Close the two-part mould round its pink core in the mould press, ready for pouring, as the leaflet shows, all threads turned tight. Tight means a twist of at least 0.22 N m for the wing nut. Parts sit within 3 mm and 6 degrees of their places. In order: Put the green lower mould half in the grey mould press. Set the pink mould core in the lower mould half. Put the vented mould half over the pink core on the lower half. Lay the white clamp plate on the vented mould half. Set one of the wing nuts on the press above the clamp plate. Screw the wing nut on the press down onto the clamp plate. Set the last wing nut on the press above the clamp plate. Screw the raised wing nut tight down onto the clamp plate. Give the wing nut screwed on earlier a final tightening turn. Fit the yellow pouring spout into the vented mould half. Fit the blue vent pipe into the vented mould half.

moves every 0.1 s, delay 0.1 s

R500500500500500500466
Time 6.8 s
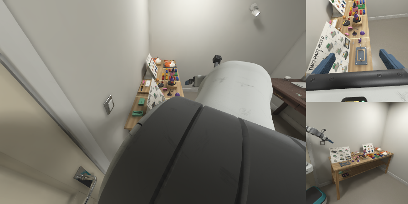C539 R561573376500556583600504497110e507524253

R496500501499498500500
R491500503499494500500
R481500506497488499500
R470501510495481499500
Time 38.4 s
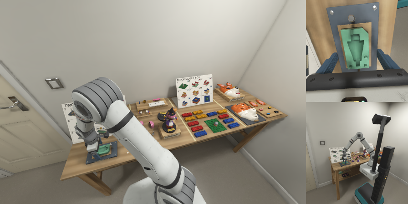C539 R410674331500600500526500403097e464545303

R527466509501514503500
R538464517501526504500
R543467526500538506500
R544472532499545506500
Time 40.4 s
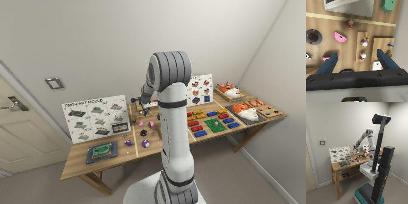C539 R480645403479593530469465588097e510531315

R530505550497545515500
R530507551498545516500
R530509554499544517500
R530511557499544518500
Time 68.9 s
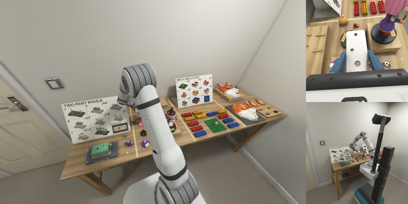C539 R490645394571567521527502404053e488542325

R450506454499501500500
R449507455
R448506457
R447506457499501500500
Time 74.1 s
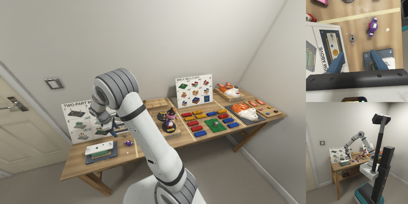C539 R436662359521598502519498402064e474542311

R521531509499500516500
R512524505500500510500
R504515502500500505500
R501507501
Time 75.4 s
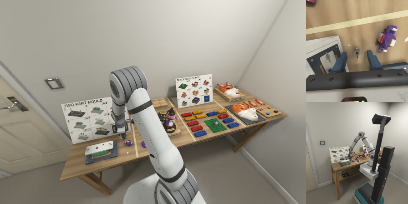C539 R444678362500600501519501402045e480543320

R500508500
hold
hold
hold
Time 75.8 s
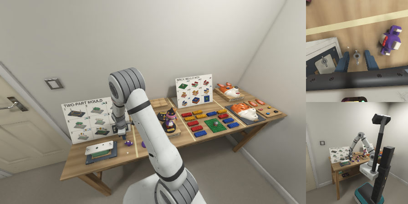C539 R444681362500600501519501402038e478545322

R500500500500500500469
hold
hold
hold
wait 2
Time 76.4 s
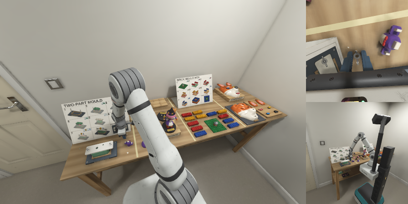C539 R444681362500600501519501402017e478545322

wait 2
R500498500
R500496500
R499491499
R498483498
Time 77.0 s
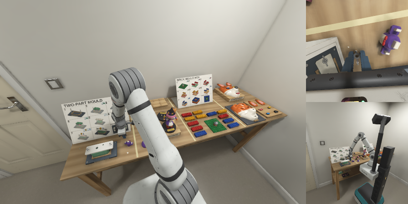C539 R444681362500600501519501402016e479545322

R491473495
R481465490
R471463484
R463466478499499500500
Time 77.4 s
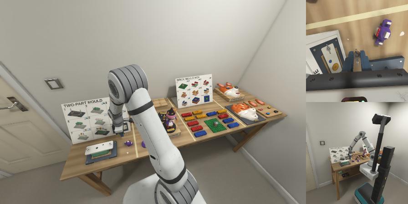C539 R440670360500600501518501402016e481540316

R458471473
R456476469
R455482466
R455488464
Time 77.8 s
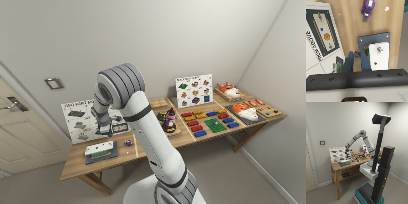C539 R423658350500600501519501402016e478537306

R456494464
R459499465
R465502470
R473504477
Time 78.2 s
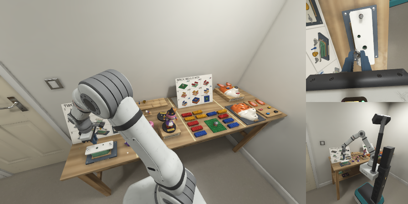C539 R403655333500600501519501402016e468540299

R482504485
R490502491
R497501496
R499500499
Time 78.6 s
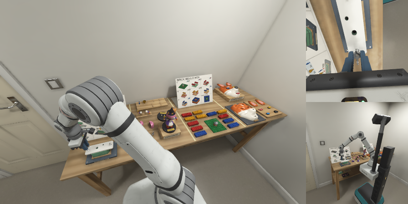C539 R397656328500600500519500402016e465542297

hold
hold
R500501500
R499503500
R499506500501500500500
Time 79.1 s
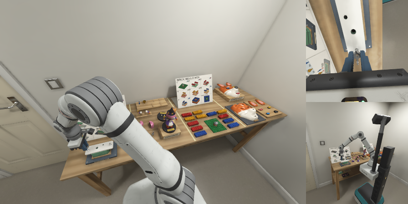C539 R396656327500600500519500402016e465542297

R499508500
R500510500
R500510500
R500508500
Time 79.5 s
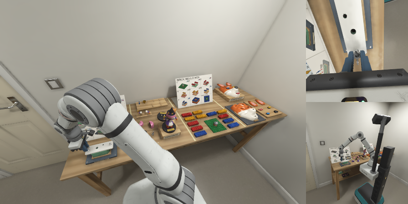C539 R396660327500600501519501402016e463543298

R501505500500504500500
R500502500500523500500
R500501500500544500500
R500501500500556499500
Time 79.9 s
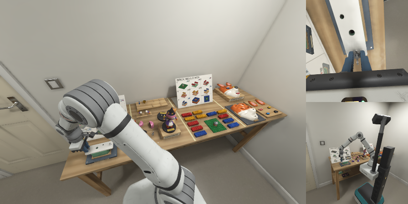C539 R396662327500600501507501400016e462544298

R500501500500555499500
R500501500500536500500
R500501500500515500500
hold
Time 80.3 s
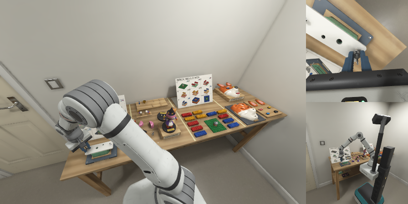C539 R396662327500600501442501418016e462544298

hold
R500501500500500500524
hold
hold
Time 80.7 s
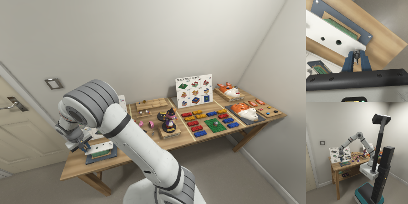C539 R396662327500600501440501420019e462544298

hold
hold
hold
R499499502
